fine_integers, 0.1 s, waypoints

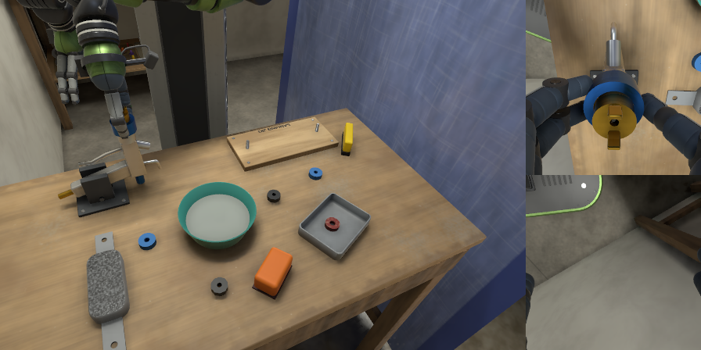R 156 -221 106, 18 0 -98, 98 0 18, 126, tips 0 -75 146, 12 74 147, -12 74 147. L 394 -45 175, -1 1 -100, 96 29 -1, 34, tips 0 27 145, 12 -24 146, -12 -23 147. Camera 923 180 563, -71 6 -70, 3 100 6
15563,-22113,10622,21288,21273,1881,12610,0,-7486,14558,1152,7368,14672,-1152,7368,14672,39441,-4523,17524,-18608,-25193,1,3398,0,2742,14484,1151,-2393,14649,-1152,-2338,14667

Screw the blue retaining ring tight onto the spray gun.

15566,-22145,10612,21285,21273,1874,12610,0,-7483,14560,1151,7361,14675,-1152,7361,14675,39487,-4567,17678,-20575,-23766,39,2036,0,-264,13232,1152,82,13668,-1152,227,13592
